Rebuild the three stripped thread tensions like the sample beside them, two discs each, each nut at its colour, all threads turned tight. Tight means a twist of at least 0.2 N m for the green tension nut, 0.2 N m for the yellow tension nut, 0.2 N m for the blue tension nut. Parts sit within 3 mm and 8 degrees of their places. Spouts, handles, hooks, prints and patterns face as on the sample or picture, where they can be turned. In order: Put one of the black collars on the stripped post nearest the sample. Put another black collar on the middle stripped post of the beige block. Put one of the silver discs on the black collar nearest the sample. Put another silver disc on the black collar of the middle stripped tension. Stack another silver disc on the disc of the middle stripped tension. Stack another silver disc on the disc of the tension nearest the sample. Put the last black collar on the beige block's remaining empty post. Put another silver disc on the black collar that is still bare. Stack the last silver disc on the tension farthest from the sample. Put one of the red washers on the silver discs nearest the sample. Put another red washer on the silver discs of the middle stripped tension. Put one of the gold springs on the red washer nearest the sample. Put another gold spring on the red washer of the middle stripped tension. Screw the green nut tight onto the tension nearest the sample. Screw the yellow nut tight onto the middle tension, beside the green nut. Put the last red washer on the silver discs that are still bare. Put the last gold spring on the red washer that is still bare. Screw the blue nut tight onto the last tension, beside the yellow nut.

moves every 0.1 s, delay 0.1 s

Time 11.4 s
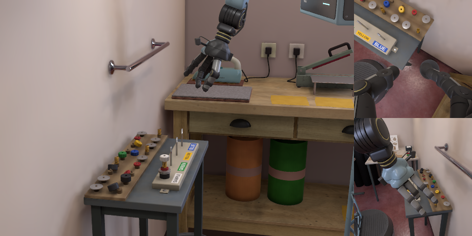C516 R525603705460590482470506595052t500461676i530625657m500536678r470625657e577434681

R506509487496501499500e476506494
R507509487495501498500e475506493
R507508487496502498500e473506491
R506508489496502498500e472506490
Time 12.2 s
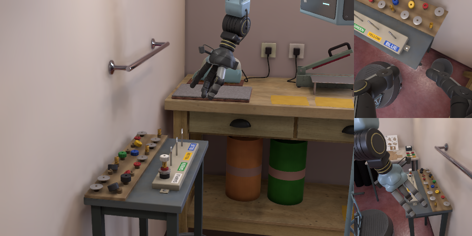C516 R529609697462589474475517595052t500461676i530625657m500536678r470625657e555439674

R505503499499502500500e468511485
R504503501500502500500e468513484
R503502504e468513483
R503501505501501499500e468514482
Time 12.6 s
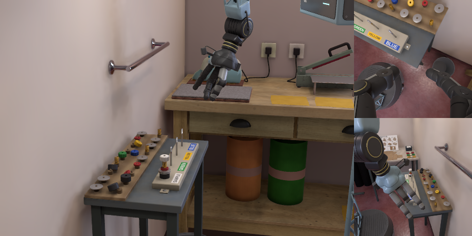C516 R531610697461589475478518596052t500461676i530625657m500536678r470625657e542444667

R502500507502500500500e469514481
R501498508503500500500e470515480
R499497510503499500500e472515480
R497494511504499501500e473513479
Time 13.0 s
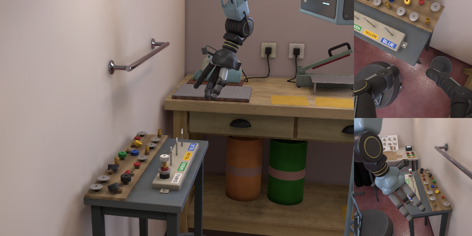C516 R531609701462590477477515596052t500461676i530625657m500536678r470625657e530450660

R495493511504499501500e475514480
R494491511504499501500e476512479
R493491510504498501500e478513480
R491489510504498502500e480512481
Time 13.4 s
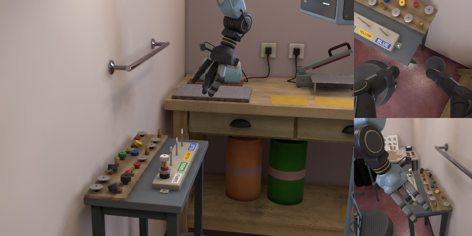C516 R529606705461590482475509596052t500461676i530625657m500536678r470625657e521456652

R491489510504498502500e482512482
R491489509504498502500e485510484
R491490508504498502500e487508485
R491490507504498501500e489506487
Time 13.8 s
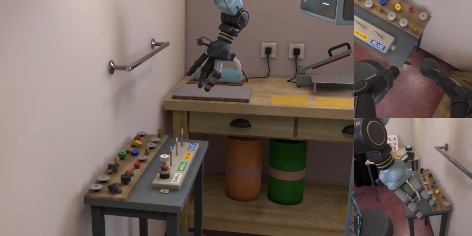C516 R525601709459590485472503596052t500461676i530625657m500536678r470625657e514460645

R492492505503498501500e490506488
R493493504502498501500e493506492
R495495503502499501500e495504494
R497496503e497501496
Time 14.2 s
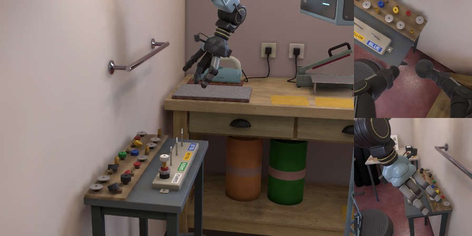C516 R522599711458590487470499595052t500461676i530625657m500536678r470625657e511462641

Re499501499
hold
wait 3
R499499499
hold
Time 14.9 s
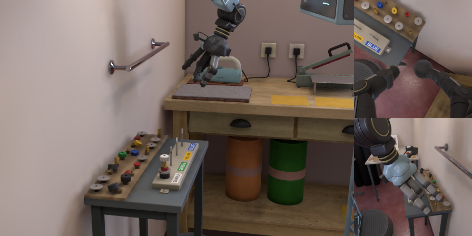C516 R522598712458590488470499595052t500461676i530625657m500536678r470625657e511462640

Re500502499
hold
Re500503499
Re500502499
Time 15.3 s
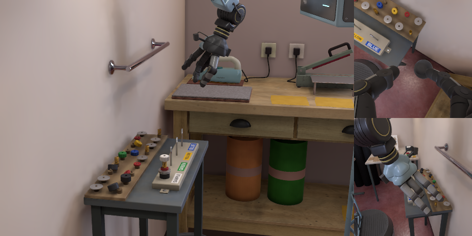C516 R522598711458590488470499595052t500461676i530625657m500536678r470625657e511462640

Re500503498
R500499500e501503498
Re501503498
R501499500e500504497
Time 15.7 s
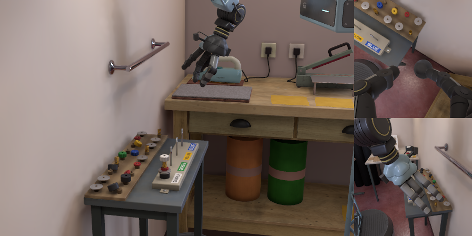C516 R522598712458590488470499595052t500461676i530625657m500536678r470625657e511464639

Re500505497
R500500500500499500500e501506496
Re501505496
R500499500e501505496
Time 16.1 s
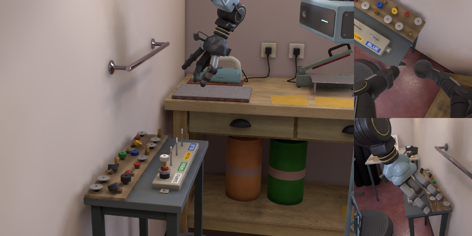C516 R522598712458590488469499595052t500461676i530625657m500536678r470625657e511466637

Re501505495
Re501507495
Re501507494
Re501507494
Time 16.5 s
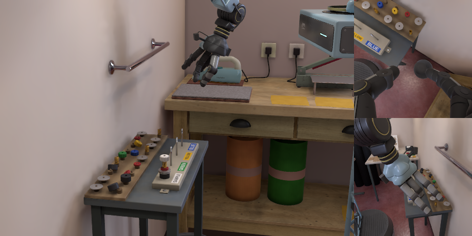C516 R522598712458590488469499595052t500461676i530625657m500536678r470625657e511468635

Re502507494
Re502507494
Re502507494
Re502507495
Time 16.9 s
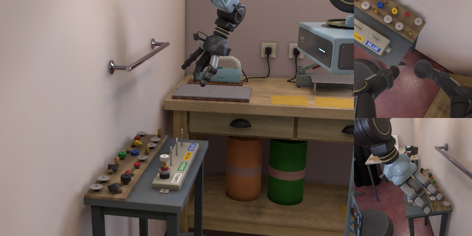C516 R522598712458590488469498595052t500461676i530625657m500536678r470625657e512471632

Re503507495
Re503507494
Re503509494
Re503508494
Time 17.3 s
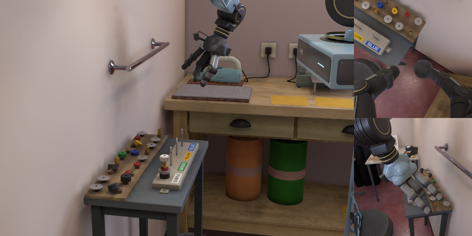C516 R522598712458590488469499595052t500461676i530625657m500536678r470625657e513474630

Re503509494
Re503509494
Re503509494
Re503509494
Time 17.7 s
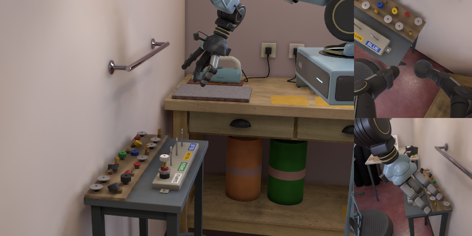C516 R522598712458590488469498595052t500461676i530625657m500536678r470625657e514477627

Re503509494
Re504509494
Re504509494
Re504510494
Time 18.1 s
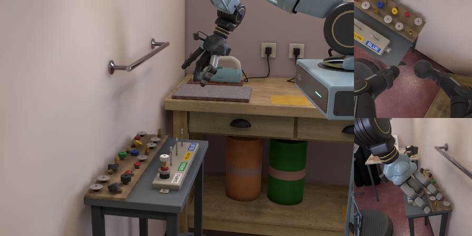C516 R522598711458590488469499595052t500461676i530625657m500536678r470625657e515481624

Re504510494
Re504510494
Re504510494
Re504510494
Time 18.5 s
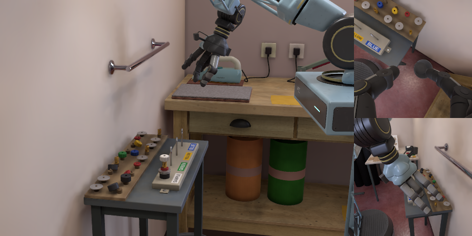C516 R522598712458590488469498595052t500461676i530625657m500536678r470625657e517485622

Re504511494
Re504510495
R500500500e504509496
Re503508497
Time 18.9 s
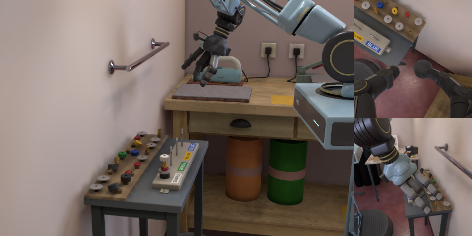C516 R522598712458590488469498595052t500461676i530625657m500536678r470625657e518488619

Re502507497
Re502506497
R500501500e502505498
Re502504499
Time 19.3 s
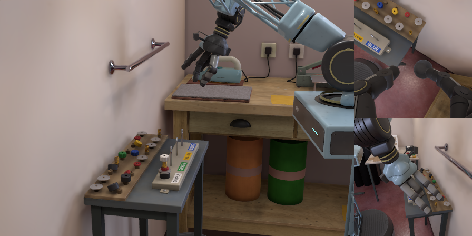C516 R522598712458590488469499595052t500461676i530625657m500536678r470625657e519491618

hold
Re501503499
hold
hold
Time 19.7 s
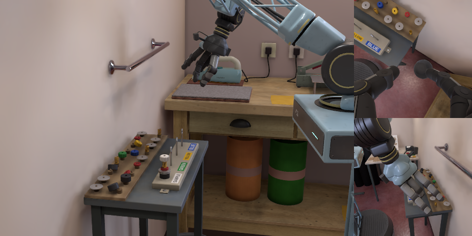C516 R522598712458590488469499595052t500461676i530625657m500536678r470625657e520492617

hold
hold
hold
hold
Re501502499
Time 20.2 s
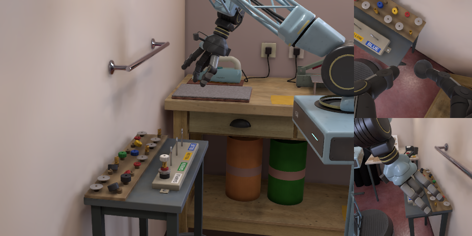C516 R522598712458590488469499595052t500461676i530625657m500536678r470625657e520492617

hold
R500499500e501503498
Re502503498
hold
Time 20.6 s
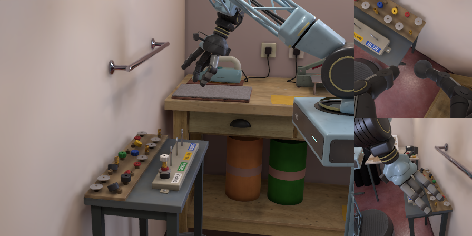C516 R522598712458590488469499595052t500461676i530625657m500536678r470625657e520493617

Re502505497
Re503506497
Re503508496
Re504507496
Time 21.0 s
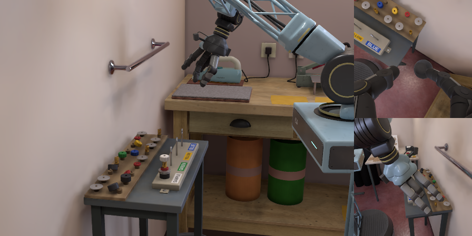C516 R522598712458590488469499595052t500461676i530625657m500536678r470625657e521495616

Re504509496
Re504509496
Re504510495
Re504510495
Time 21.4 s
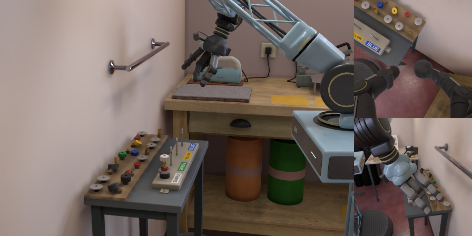C516 R522598712458590488469498595052t500461676i530625657m500536678r470625657e523499614

Re505512495
Re505512495
Re506513495
Re506513495
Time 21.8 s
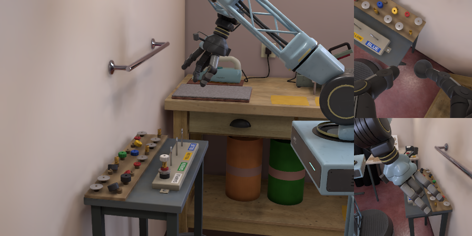C516 R522598712458590488469498595052t500461676i530625657m500536678r470625657e525504612

R500499500e506514495
Re506514495
Re506514495
Re506514496
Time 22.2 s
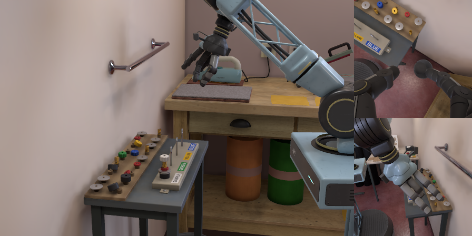C516 R522598712458590488469498595052t500461676i530625657m500536678r470625657e527509610

Re506514496
Re506514496
Re506514496
Re506514497
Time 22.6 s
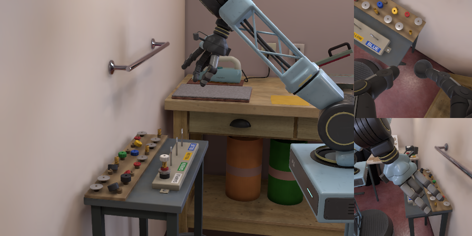C516 R522598712458590488469498595052t500461676i530625657m500536678r470625657e529515608

Re506514497
Re506515497
Re506515497
Re506515497
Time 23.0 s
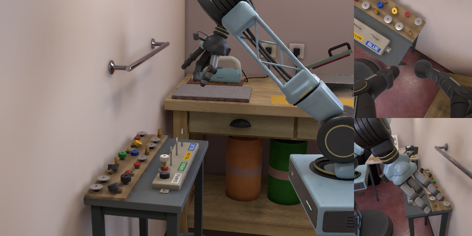C516 R522598712458590488469498595052t500461676i530625657m500536678r470625657e532521607

Re506515498
Re506516498
Re506516498
Re506516498
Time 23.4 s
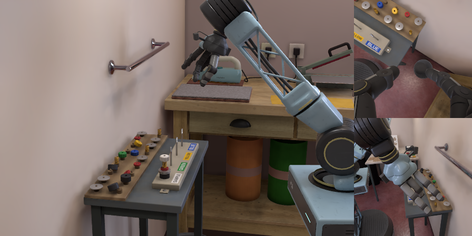C516 R522598712458590488469499595052t500461676i530625657m500536678r470625657e534527606

Re506516499
R500501500e506517499
Re506517499
Re506517499
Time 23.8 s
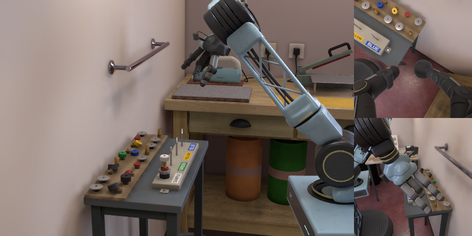C516 R522598712458590488469498595052t500461676i530625657m500536678r470625657e537534605

Re505517499
Re505515500
Re504513500
Re504510500
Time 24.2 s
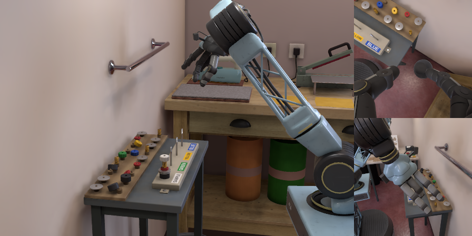C516 R522598712458590488469498595052t500461676i530625657m500536678r470625657e539540605

R500501499e503509500
Re503508500
Re502508500
hold
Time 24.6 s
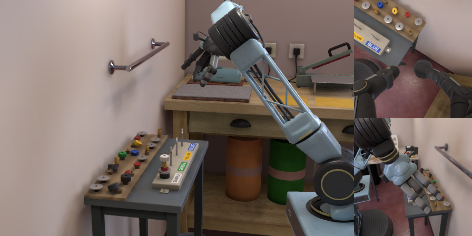C516 R522598712458590488469499595052t500461676i530625657m500536678r470625657e540544605

Re502505501
hold
R500501500
hold
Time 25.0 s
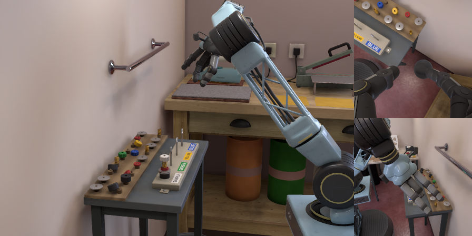C516 R522598712458590488469499595052t500461676i530625657m500536678r470625657e540545605

hold
R500500500
R499496498
R497492493e511490491
R490493479e516483477
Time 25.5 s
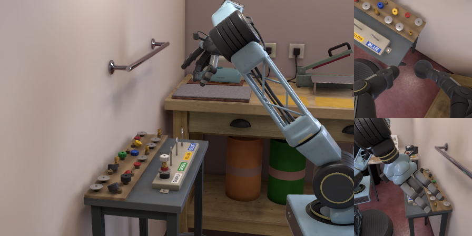C516 R521597711458590488469499595052t500461676i530625657m500536678r470625657e542544604

R484497465e514481463
R478501456e519477455
R478504455e534470456
R480504455e548467462
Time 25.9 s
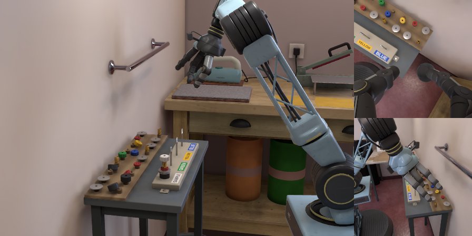C516 R514597695458590488469499595052t500461676i530625657m500536678r470625657e551534588

R480505456500500500500e554470468
R479506456e557474476
R479506457e559477484
R479506456e560480491
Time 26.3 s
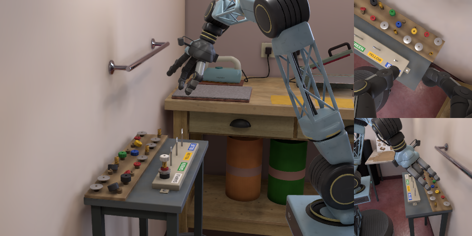C516 R505599677458590488469499595052t500461676i530625657m500536678r470625657e574523578

R478507455e558484497
R478507453
R477508452
R476509451
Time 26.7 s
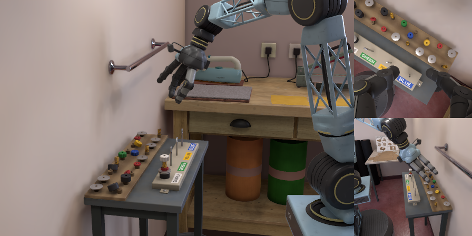C516 R496602658458590488469499595052t500461676i530625657m500536678r470625657e594518576

R476511451
R476511451500500500500
R476512450
R476512451
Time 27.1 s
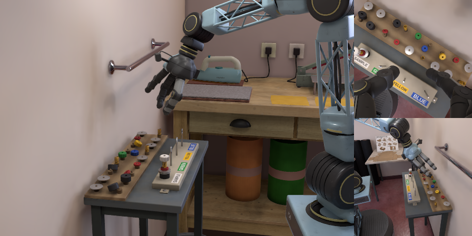C516 R486607638458590488469498595052t500461676i530625657m500536678r470625657e603517577

R477513451
R477514452
R477516452500500501500
R477518453
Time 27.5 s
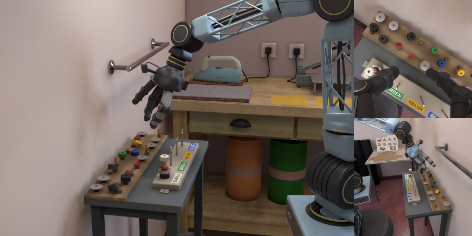C516 R477613619458590488470498595052t500461676i530625657m500536678r470625657e604517576

R477519453
R477521453
R478525455
R480528458e480502489
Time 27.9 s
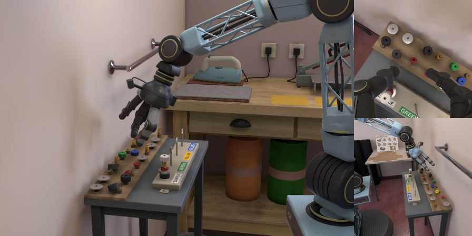C516 R467621600458590488469498595052t500461676i530625657m500536678r470625657e598517571

R484531466
R489532476
R494526487
R498517495
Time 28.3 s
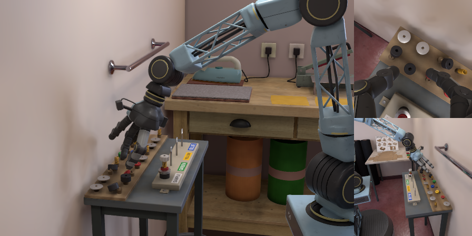C516 R462633589458590488469498595052t500461676i530625657m500536678r470625657e589518567

R500508500
R500503500
hold
hold
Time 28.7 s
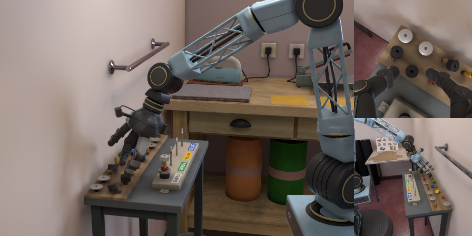C516 R462636588458590488469498595052t500461676i530625657m500536678r470625657e588518567

hold
R500506500501500500500t500504500m500496500
R500512499t500505500m500495500
R500517499t500505500m500495500
R500516499t500505500m500495500
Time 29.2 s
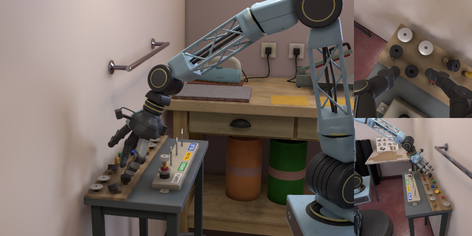C516 R462639588458590489469497595045t500464676i530625657m500532678r470625657e586519566

R500511500t500505500m500495500
R500505499t500505500m500495500
R501501500t500505500m500495500
R500501500t500505500m500495500
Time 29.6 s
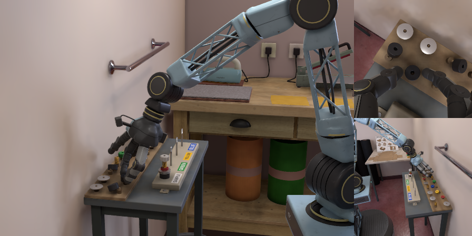C516 R462643588458590489470497595033t500470676i530625657m500527678r470625657e584519566

Rt500505500m500495500
Rt500505500m500495500
Rt500502499m500497499
Rt500505498i500496504m500491497r500496504
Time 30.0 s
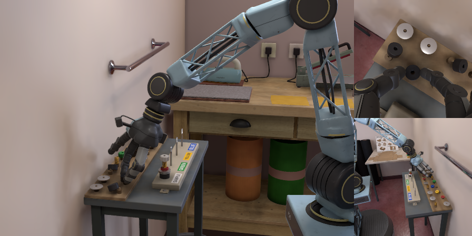C516 R462643588458590489469497595026t500474676i530625657m500523679r470625657e584519565

Rt500508497i500493506m500486494r500493506
Rt500509497i500493506m500485494r500493506
Rt500510497i500492506m500485495r500492506
R500499500i500492506r500492506
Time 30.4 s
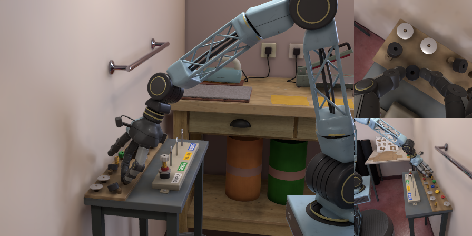C516 R462643588458590489469497595024t500474676i530618662m500522678r470618662e584519565

Ri500492506r500492506
R500495500t500509497i500492505r500492505
R500490500i500492505r500492505
R505480504500498500500i500492505r500492505
